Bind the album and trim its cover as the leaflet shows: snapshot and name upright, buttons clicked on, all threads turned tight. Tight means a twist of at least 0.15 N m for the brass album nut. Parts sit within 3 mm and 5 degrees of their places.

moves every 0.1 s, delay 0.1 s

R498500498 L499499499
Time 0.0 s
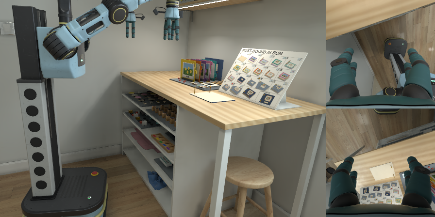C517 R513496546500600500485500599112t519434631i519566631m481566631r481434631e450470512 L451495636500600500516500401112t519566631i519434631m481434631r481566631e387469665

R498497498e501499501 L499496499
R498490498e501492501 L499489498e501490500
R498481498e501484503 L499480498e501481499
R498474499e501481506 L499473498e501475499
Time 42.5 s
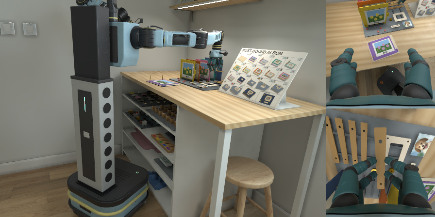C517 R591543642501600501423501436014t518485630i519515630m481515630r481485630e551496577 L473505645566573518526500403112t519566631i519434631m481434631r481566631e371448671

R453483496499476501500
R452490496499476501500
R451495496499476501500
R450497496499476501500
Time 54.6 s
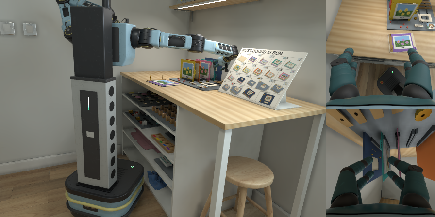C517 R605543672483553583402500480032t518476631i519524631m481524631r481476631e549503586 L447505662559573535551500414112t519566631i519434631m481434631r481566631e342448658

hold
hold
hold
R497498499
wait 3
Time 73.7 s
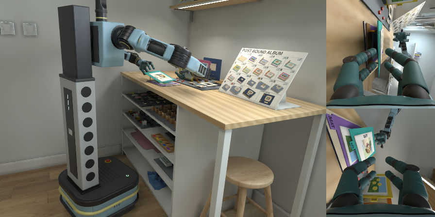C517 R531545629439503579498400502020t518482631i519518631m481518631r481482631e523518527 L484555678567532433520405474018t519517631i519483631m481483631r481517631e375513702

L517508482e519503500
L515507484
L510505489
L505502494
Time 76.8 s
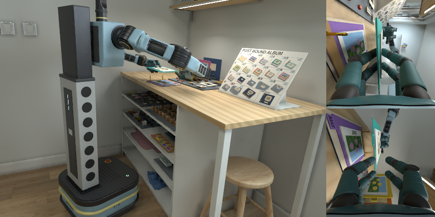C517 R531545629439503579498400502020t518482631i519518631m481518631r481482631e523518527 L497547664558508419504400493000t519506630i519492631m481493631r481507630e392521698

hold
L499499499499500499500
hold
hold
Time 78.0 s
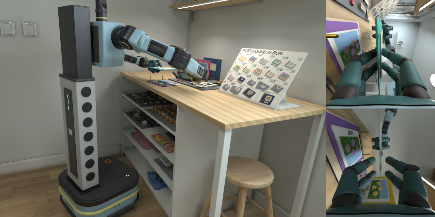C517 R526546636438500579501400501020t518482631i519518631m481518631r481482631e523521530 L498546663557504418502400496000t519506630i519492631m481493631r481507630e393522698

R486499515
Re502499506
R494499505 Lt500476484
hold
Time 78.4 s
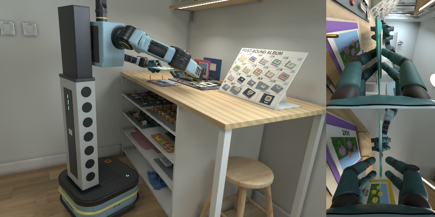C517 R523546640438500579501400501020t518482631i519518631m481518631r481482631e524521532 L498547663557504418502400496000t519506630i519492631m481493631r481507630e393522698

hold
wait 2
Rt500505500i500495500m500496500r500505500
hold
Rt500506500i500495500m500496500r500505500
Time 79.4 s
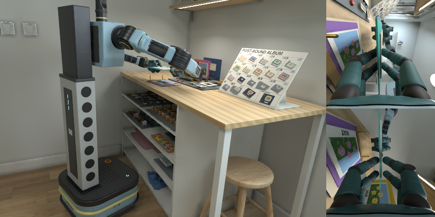C517 R523546640438501579501400501003t518491632i519511631m481512631r481490631e524521532 L498546663557504418502400496000t519506630i519492631m481493631r481507630e393522698

Rt500500499i500500499m500496500r500505500
Rt500507497i500490496m500492497r500508497
Rt500518490i500474485m500476487r500523486
Rt500527482i500462472m500464473r500536472
Rt500528480i500460467m500462469r500538468
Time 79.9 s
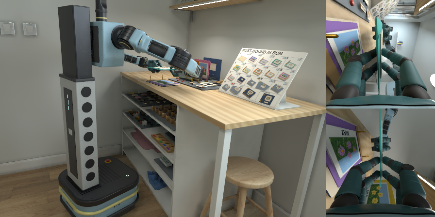C517 R523546640438501579501400501000t518494630i519509631m481509630r481494630e524521532 L498546663557504418502400496000t519506630i519492631m481493631r481507630e393522698

Rt500527481i500460468r500537469
Rt500527482
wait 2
Lt500487494i500523487m500522487r500478488
Lt499500500i500499500m500501500r500500499
Lt500502500i500498500m500498500r500502500
Lt500504500i500496500m500496500r500504500
Lt500506500i500494500m500493500r500506500
Lt500507500i500494499m500493499r500506500
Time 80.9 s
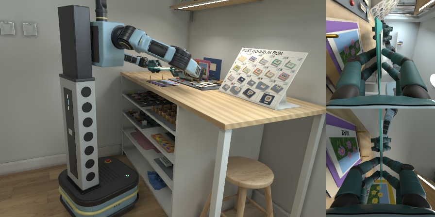C517 R523546640438501579501400501000t518495630i519509631m481508630r481494630e524521532 L498546663557504418502400496004t518509630i519489631m481490631r481510631e393522698

Li500496500m500496500
Lt500502501
hold
hold
hold
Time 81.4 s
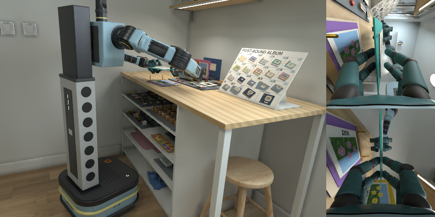C517 R523546640438501579501400501000t518495630i519509631m481508630r481494630e524521532 L498546663557504418502400496016t518516631i519484631m481484631r481516631e393522698

hold
L492498509t500512500i500489500m500488500r500512500
L485497519t500524500i500477500m500476500r500524500
L478496529t500533500i500467500m500467500r500533500e488492505
L475495534t500536500i500462500m500462500r500538500
L473491536t500527499i500469499m500470499r500530499
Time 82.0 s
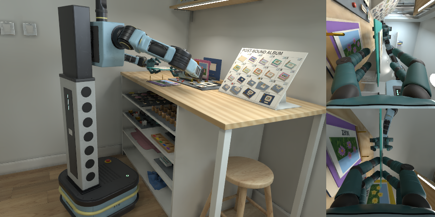C517 R523546640438501579501400501000t518495630i519509631m481508630r481494630e524521532 L493546669557504418502400496069t518544632i519459632m481459632r481541632e389520699

L473484536t500516499
L478467529
L484451520501501500500
Rt500526483 L494442505505500500500
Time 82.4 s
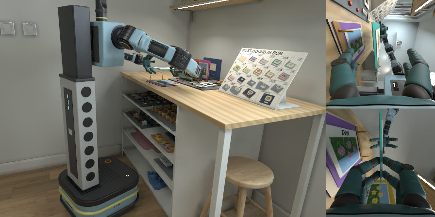C517 R523546640438501579501400501000t518495630i519509631m481508630r481494630e524521532 L486539680558504418502400496112t518566631i519434631m481435631r481565631e383516701

L504441492511500499500r500501500e494468507
L513453478517499499500
R500499499 L519467469521499498500
L522477462523499498500
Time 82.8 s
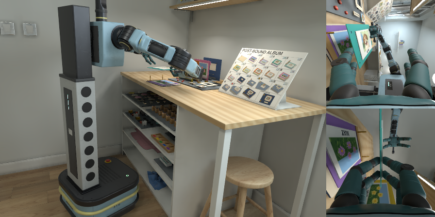C517 R523546640438501579501400501000t518495630i519509631m481508630r481494630e524521532 L488523677558514420502401484112t518566631i519434631m481435631r481566631e382506703

R499500499500500499500 L522481460524498498500
R498505500497500497500 L519482458525498498500
R498510500495500495500 L516481457525498498500
R498514500493500494500 L511481456525498498500
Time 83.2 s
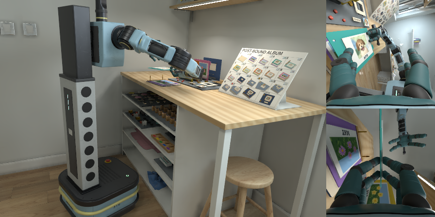C517 R523547640438502579500400502000t518495630i519509631m481508630r481494630e524521532 L494518667559531426500408462112t518566631i519434631m481434631r481566631e385500703

R498514500493500494500 L507481457525498497500
R498510500494500495500 L502482458525498497500e510452492
L498482459525498498500
R499502500 L493483460525498498500
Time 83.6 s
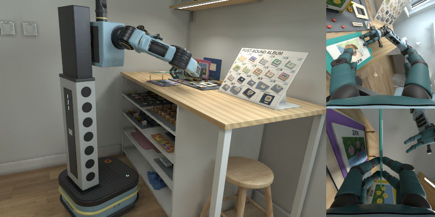C517 R523551640439512578493401510000t518495630i519509631m481508630r481494630e524519532 L497512652562550440499424435112t518566631i519434631m481434631r481566631e389483701

L488485462525498498500
L483487466525499498500
L478489469525499498500
L474491474525498499500e490447469
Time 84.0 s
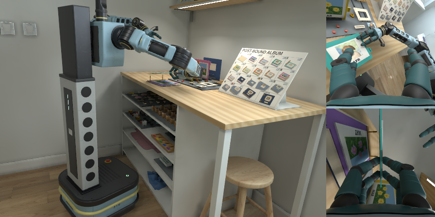C517 R523552640439513578492401511000t518495630i519509631m481508630r481494630e525519532 L494507640564563457498445417112t518566631i519434631m481434631r481566631e388465695

L470493477525498499500e486450467
L467496482525498499500e482456466
L465498487525498498500e480464469
L463500492524498499500e479475475
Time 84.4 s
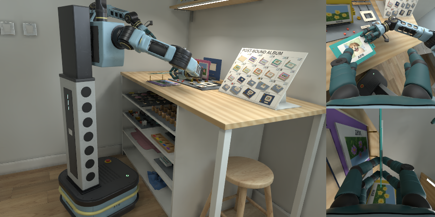C517 R523552640439513578492401511000t518495630i519509631m481508630r481494630e525519532 L485505633566571477499470405112t518566631i519434631m481434631r481566631e383450684

L463501496523498499500e481484483
L468502499520499499500e486492490
L475501500516499499500e490496495
L484501500e495498498
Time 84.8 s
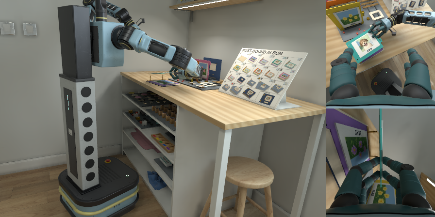C517 R523552640439513578492401511000t518495630i519509631m481508630r481494630e525519532 L474506632568573496501494400112t518566631i519434631m481434631r481566631e377446679

Rt500525484i500460467m500462469
hold
L498500500
hold
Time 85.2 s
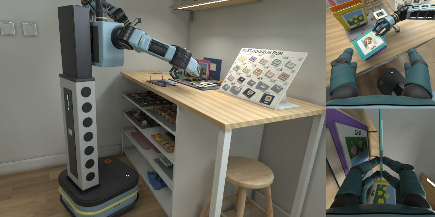C517 R523552640439513578492401511000t518494630i519509631m481508630r481494630e525519532 L471506633568573500501499400112t518566631i519434631m481434631r481566631e376446679

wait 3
L498499500
hold
hold
R498503499501501501500 L498500500
R498508499502501502500
R499510499
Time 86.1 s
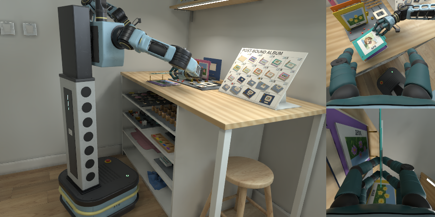C517 R523553640439512578493401510000t518494630i519509631m481508630r481494630e524520532 L471506633568573500501499400112t518566631i519434631m481434631r481566631e376446679

R499510500
R498511500499500499500
R498512501497500498500
R498514501493500495500
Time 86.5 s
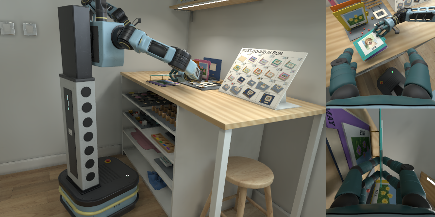C517 R522557640439512578493401510000t518494630i519509631m481508630r481494630e524522533 L471506633568573500501499400112t518566631i519434631m481434631r481566631e376446679

R498515502489500492500
R498513501485500489500
R499510500483500488500
R499507499483500487500
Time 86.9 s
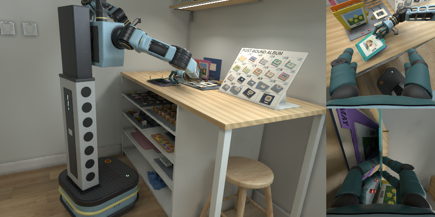C517 R522561641441526576485403522000t518494630i519508631m481508630r481494630e525520534 L471506633568573500501499400112t518566631i519434631m481434631r481566631e376446679

R499505499483500488500
R499504500485500490500t500526484i500462469r500538468
R500503500488500492500
R500502500492500494500i500463471m500464471r500539467
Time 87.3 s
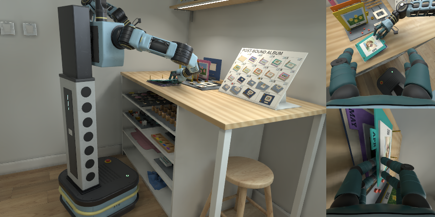C517 R522564640445547569474412539000t518492632i519506629m481507629r481493631e527514534 L471506633568573500501499400112t518566631i519434631m481434631r481566631e376446679

hold
Rt500528482i500464473m500465472r500539466
hold
hold
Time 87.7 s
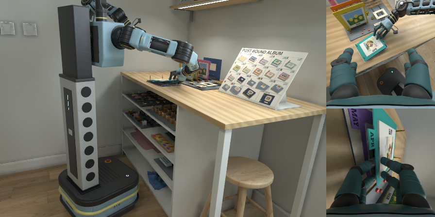C517 R522564640447551568471414542000t518492632i519506629m481507629r481493631e527513535 L471506633568573500501499400112t518566631i519434631m481434631r481566631e376446679

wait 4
Ri500465474m500466473r500540465
hold
hold
Rt500516492i500480489m500480489r500524485
Rt500499500i500499500m500499500r500499500
R499500500t500498500i500502500m500502500r500498500
Rt500497499i500504500m500504500r500497499
Rt500490499i500512501m500512501r500490499
Rt500487498i500517501m500518501r500487498
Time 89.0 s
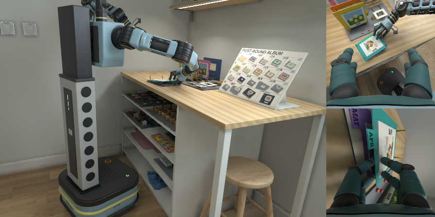C517 R523564640447551567471414542004t518488632i519508629m481509629r481489632e527513535 L471506633568573500501499400112t518566631i519434631m481434631r481566631e376446679

Rt500491499i500512501m500512501r500490499
R499501499t500492500i500505501m500504501r500492500
Rr500492501
Rt500496501m500500501r500495501
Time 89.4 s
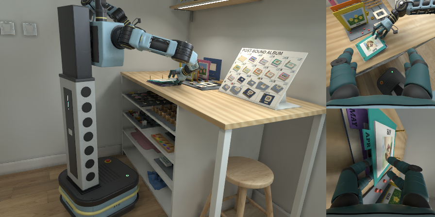C517 R522564641447551567471414542025t518481629i519522631m481522631r481482629e527512535 L471506633568573500501499400112t518566631i519434631m481434631r481566631e376446679

Rt500501500i500494498m500496499r500502500
Rt500505499i500489496m500491497r500508498
R503501494i500491497r500507499
R509497486t500501500i500496499m500495499r500503500
R514491478499500499500t500494503i500508503m500506503r500492503
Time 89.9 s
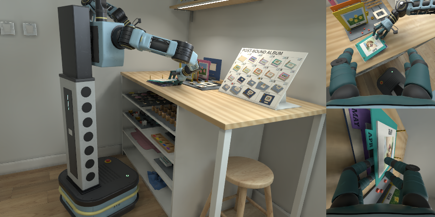C517 R523564640447551567471414542013t518485629i519514628m481516629r481487628e527513534 L471506633568573500501499400112t518566631i519434631m481434631r481566631e376446679

R517484472497500498500m500507503
R517475474493500495500t500495501m500506502
R513464480488499491500t500498500
R513462479485497487500i500501500r500498500
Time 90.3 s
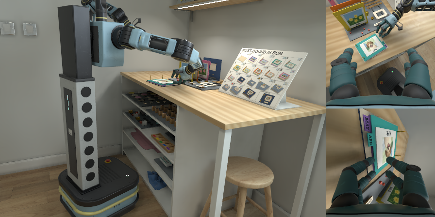C517 R528560632448554566469416545025t518479631i519520631m481520631r481480631e526509529 L471506633568573500501499400112t518566631i519434631m481434631r481566631e376446679

R518468471486493485500
R525478460488490484500
R531488450490487485500
R534494445491485485500
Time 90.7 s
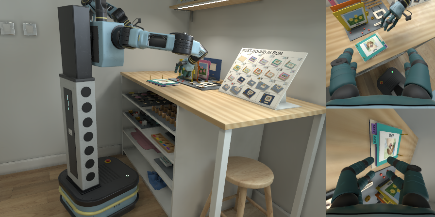C517 R534551624454570554455429554027t518479631i519521631m481521631r481479631e526503525 L471506633568573500501499400112t518566631i519434631m481434631r481566631e376446679

R536497442492484485500
R536498442493483485500
R536499441493483486500
R536499441492483486500
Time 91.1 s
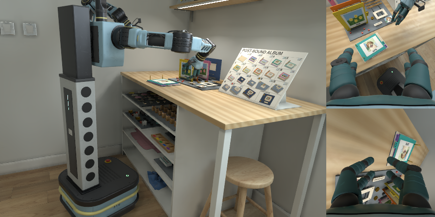C517 R546550603459583539433444549027t518479631i519521631m481521631r481478631e523500519 L471506633568573500501499400112t518566631i519434631m481434631r481566631e376446679

R536500441492483485500
R536499441492484485500
R535499443493484485500
R531499449493486487500
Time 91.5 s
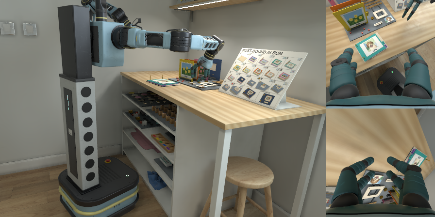C517 R558550584467591526418459540027t518479631i519521631m481521631r481478631e521499515 L471506633568573500501499400112t518566631i519434631m481434631r481566631e376446679

R524499458494488489500
R517499471496492492500
R509499483497495495500
hold
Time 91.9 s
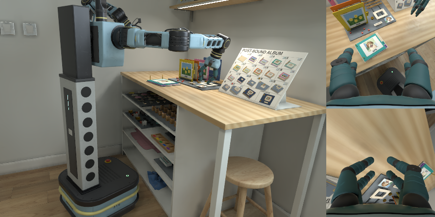C517 R566550571475595518410470531027t518479631i519521631m481521631r481478631e520499513 L471506633568573500501499400112t518566631i519434631m481434631r481566631e376446680

R500499498499499499500
hold
hold
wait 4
B500499503
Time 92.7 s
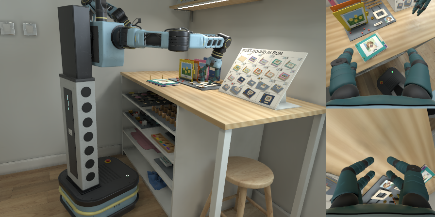C517 R567550570476596516409472530027t518479631i519521631m481521631r481478631e520499513 L471506633568573500501499400112t518566631i519434631m481434631r481566631e376446680

B501497513
B502494528
B502490542
B503487553
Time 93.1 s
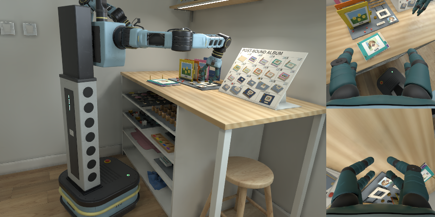C517 R569550578475596515407472525027t518479631i519521631m481521631r481478631e524499517 L469506635568573504507499400112t518566631i519434631m481434631r481566631e373446677

B504485562
B504484569
B505483572
B505483572
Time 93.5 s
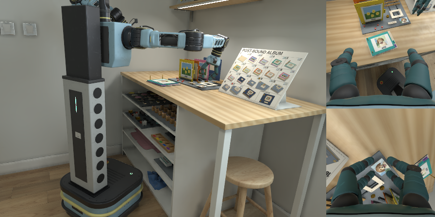C517 R572550610472596509404471504027t518479631i519521631m481521631r481478631e543499543 L463506644566573519529499404112t518566631i519434631m481434631r481566631e359446662

B504484569
B504486562
R498498499 B504488553
B503490542
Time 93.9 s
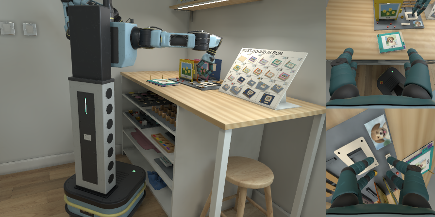C517 R570550635471596504405471487027t518479631i519521631m481521631r481478631e552499561 L456506649561573530545499411112t518566631i519434631m481434631r481566631e351446651

B501493529
B500497514
hold
hold
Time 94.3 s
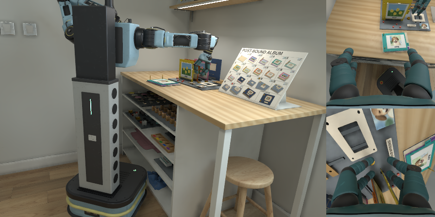C517 R567550645471596502406472480027t518479631i519521631m481521631r481478631e555499573 L453506651559573535551499414112t518566631i519434631m481434631r481566631e347446644

hold
hold
hold
hold
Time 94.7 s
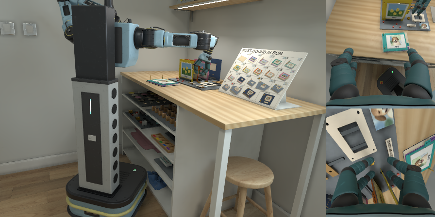C517 R568550645471596502406471480027t518479631i519521631m481521631r481478631e555499573 L453506651559573535551499414112t518566631i519434631m481434631r481566631e347446644

hold
R510500500500497497500
R524501502501494494500
R541502504501490490500
R553503505502487487500
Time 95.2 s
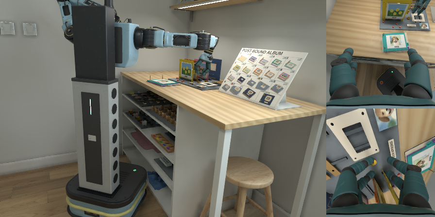C517 R572550645474596501406475476027t518479631i519521631m481521631r481478631e555499575 L453506651559573535551499414112t518566631i519434631m481434631r481566631e347446644

R561504506502485484500
R565505506502484483500
R562510505501485483500
R555516504501486485500
